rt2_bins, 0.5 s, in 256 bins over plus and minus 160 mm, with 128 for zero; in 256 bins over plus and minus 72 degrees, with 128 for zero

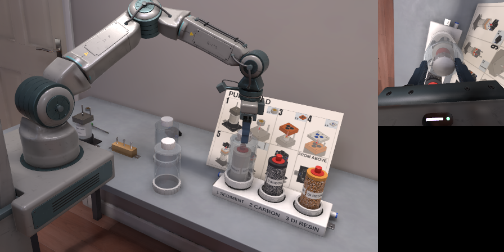R 437 -421 1024, 0 -1 -100, 93 36 0, 56. Base. Camera -472 -711 1497, 79 43 -44, 50 -87 6

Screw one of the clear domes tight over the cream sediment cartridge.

0 129 129 128 129 129 189 126 128 128 128
